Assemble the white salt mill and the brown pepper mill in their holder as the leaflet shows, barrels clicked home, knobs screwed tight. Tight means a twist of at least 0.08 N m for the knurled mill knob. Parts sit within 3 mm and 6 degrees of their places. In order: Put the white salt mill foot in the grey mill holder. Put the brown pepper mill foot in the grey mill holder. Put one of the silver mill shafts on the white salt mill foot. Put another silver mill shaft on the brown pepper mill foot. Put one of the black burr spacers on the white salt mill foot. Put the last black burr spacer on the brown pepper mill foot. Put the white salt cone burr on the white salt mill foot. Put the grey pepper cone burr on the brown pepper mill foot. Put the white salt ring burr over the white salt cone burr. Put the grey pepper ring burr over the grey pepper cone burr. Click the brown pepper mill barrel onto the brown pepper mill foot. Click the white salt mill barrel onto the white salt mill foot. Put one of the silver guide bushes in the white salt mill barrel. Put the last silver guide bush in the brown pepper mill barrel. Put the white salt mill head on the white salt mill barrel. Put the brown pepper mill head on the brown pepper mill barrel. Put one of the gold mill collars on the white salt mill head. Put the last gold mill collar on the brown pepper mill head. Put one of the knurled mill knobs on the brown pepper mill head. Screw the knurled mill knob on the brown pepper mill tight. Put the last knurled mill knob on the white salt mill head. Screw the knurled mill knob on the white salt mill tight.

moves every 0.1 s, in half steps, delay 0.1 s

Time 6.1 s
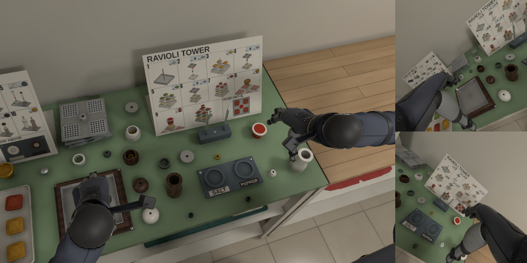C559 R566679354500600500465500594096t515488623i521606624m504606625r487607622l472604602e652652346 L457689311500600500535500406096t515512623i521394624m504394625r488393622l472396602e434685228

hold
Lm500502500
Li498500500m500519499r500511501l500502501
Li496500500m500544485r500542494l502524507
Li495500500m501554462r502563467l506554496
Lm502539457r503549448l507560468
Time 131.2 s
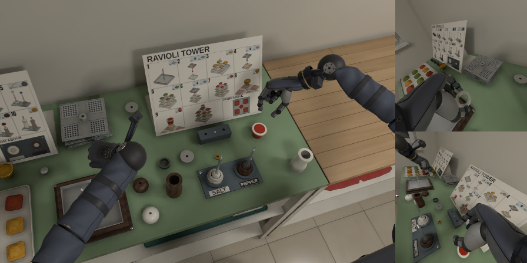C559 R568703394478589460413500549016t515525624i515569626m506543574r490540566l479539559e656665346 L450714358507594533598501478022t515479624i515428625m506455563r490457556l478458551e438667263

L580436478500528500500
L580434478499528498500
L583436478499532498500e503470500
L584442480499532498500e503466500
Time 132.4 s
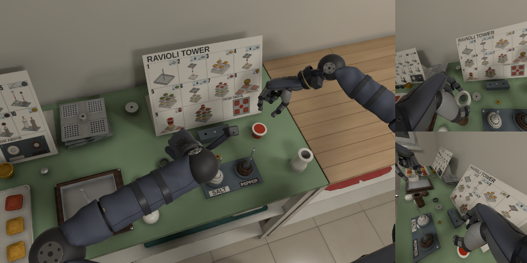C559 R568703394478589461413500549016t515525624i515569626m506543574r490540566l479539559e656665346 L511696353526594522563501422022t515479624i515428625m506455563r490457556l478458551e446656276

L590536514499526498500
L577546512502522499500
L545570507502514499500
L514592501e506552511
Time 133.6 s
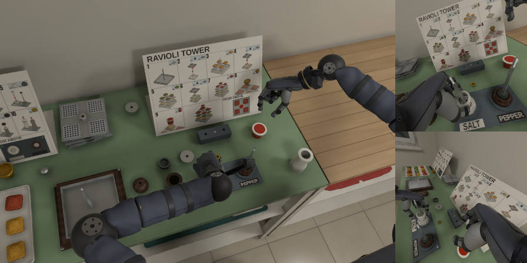C559 R568703394478589461413500549016t515525624i515569626m506543574r490540566l479539559e656665346 L530734356530594516547500412022t515479624i515428625m506455563r490457556l478458551e456677289

hold
hold
L500502500
L503506500
L503510500
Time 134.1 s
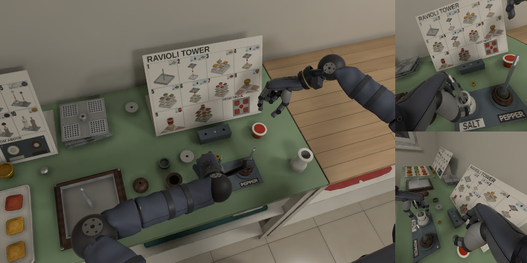C559 R568703394478589461413500549016t515525624i515569626m506543574r490540566l479539559e656665346 L530735356530594516547500412022t515479624i515428625m506455563r490457556l478458551e456678289

L500510500501500502500
L499512498
L500514497
L500514500
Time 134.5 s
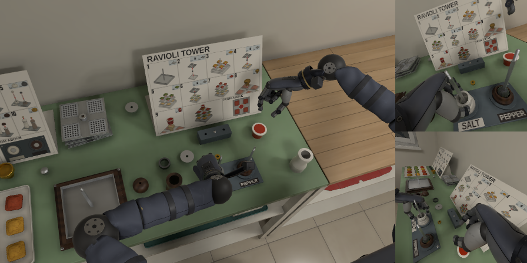C559 R568703394478589461413500549016t515525624i515569626m506543574r490540566l479539559e656665346 L530738355530594517547501412022t515479624i515428625m506455563r490457556l478458551e456680289

L500514500
L500508500
hold
hold
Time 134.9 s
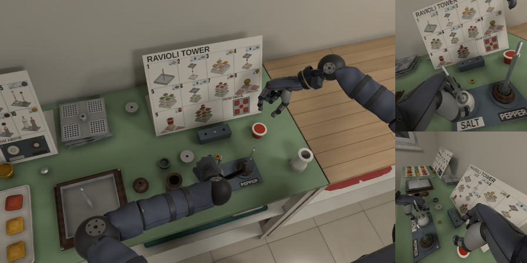C559 R568703394478589461413500549016t515525624i515569626m506543574r490540566l479539559e656665346 L530740356530594517547501412022t515479624i515428625m506455563r490457556l478458551e456681289

Lt501492499i501508499
Lt500497500i500503500
Lt500501500i500499500
L500500500t500502500i500498500
Lt500503500i500497500
Lt500504500i500496500
Lt500505500i500495500m500501505r500502504l501502503
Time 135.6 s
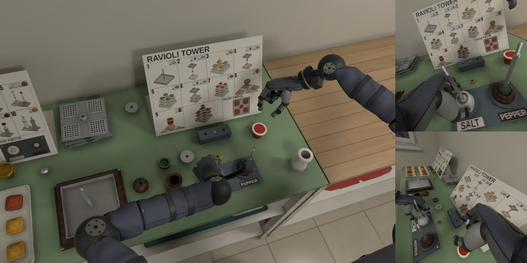C559 R568703394478589461413500549016t515525624i515569626m506543574r490540566l479539559e656665346 L530740356530594517547501412027t515482624i515425626m506455563r490457556l478458551e456681289

Lt500504500i500496500m500501506r500501504l501503505
Li500497500m500500506r500502507l500501503
Lm500500506r500501504l500501505
L499498498m500500505r500500503
